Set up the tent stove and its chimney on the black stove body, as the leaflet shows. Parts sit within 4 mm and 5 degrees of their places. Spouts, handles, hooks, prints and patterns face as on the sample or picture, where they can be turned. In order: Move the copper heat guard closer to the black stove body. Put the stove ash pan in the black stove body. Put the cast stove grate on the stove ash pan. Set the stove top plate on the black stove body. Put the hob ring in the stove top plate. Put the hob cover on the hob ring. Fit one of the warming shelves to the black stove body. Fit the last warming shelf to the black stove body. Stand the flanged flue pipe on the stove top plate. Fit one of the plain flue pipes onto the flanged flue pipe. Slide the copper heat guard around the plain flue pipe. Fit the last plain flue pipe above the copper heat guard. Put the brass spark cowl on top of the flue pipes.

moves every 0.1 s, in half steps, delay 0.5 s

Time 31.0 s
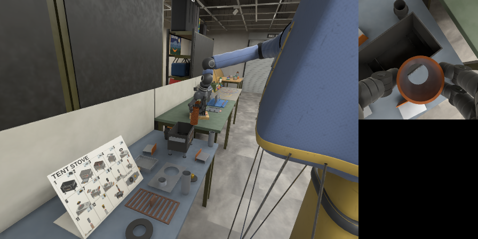C520 R530593569479593529582500557050t500464676i515536678m485537678e643481580

R394544521502484502500e414516496
R407564518502484500500e416526494
R417578516502484502500
R435596512502484502500
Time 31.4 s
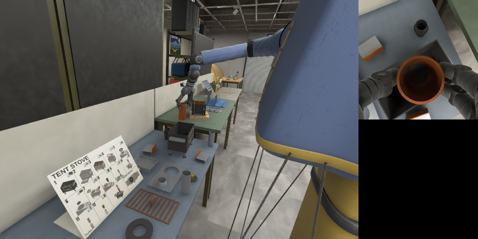C520 R506591574476594526574500567050t500464676i515536678m485537678e623480581

R455606509502486502500
R478614504502488502500
R494620502500490502500e473554490
R502622498500494502500
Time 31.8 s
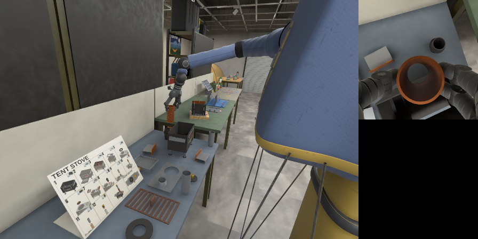C520 R484602579474594523565499576050t500464676i515536678m485537678e605484580

R504614496
R506600494
R506578498502500502500
R504550498
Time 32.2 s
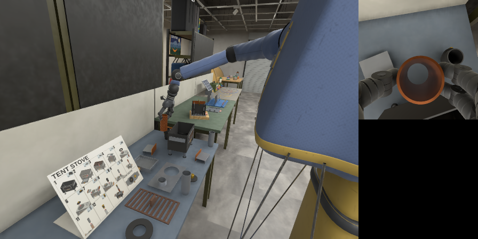C520 R475624581472594521558499582050t500464676i515536678m485537678e595495578

R506526496
R504508496
hold
R502498498
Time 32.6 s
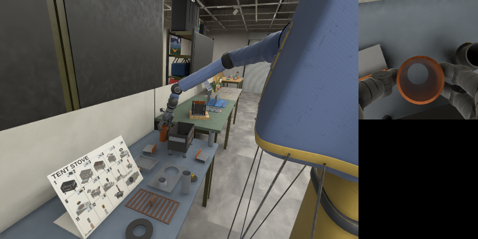C520 R475647581471594520556500583050t500464676i515536678m485537678e590505575

hold
hold
hold
Rt500514497i500489498m500488498
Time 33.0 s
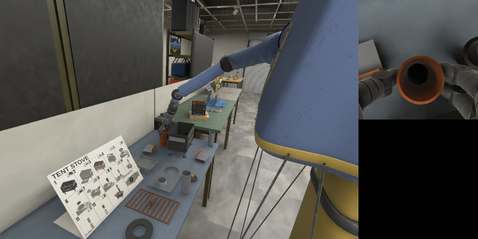C520 R475653581471594520556500583050t500464676i515536678m485537678e589507574

Rt500499500i500499500m500499500
Rt500499500i500501500m500501500
Rt500498500i500503500m500503500
Rt500498500i500504500m500504500
R500496498t500492500i500508500m500508500
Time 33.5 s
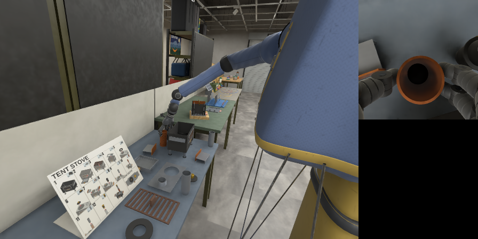C520 R475653581471593520556500583051t500463676i515537678m485537678e589508574

Rt500489500i500510500m500509500
Ri500508500
Ri500504500
hold
hold
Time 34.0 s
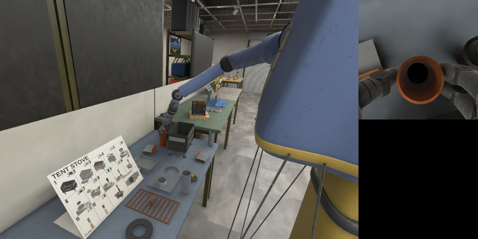C520 R475653581471593520556500583058t500460676i515540678m485541678e589508574

hold
R502486496
R504470494
R509446493
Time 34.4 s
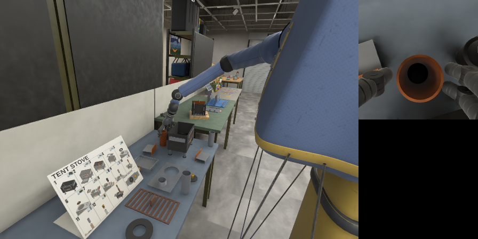C520 R475653581471593520556500583076t500450676i515548678m485548678e589508574

R515420491
R517398487498504500500e531452514
R519384483496510500500e533444514
R530388476492520497500
R555406464488532497500
R576430451486540495500
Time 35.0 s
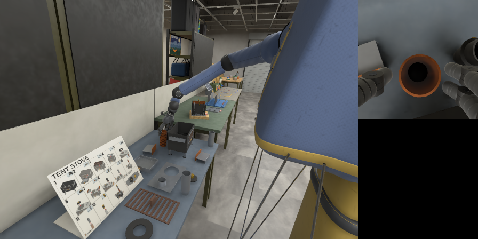C520 R476646580471593520556500583076t500450676i515548678m485548678e594503576

R588452444486546495500
R592468440486548495500
R592478438486550495500e536490504
R592486440486552495500
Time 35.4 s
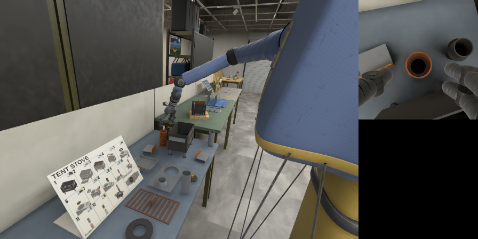C520 R482624577472594520564503577076t500450676i515548678m485549678e603492579

R590492440486552493500
R594502440488552493500
R592506440490552493500
R592514440492554493500
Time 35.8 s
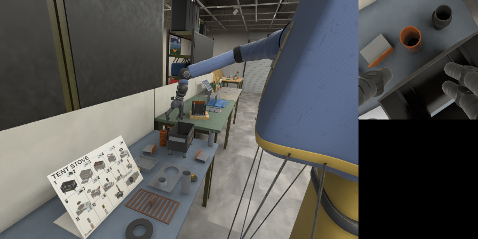C520 R500615565480596519585508551076t500450676i515548678m485549678e613490580

R590522440492552493500e518510499
R590536440495550492500e512512501
R586546444495548492500e508520499
R574562451496546494500e500530496
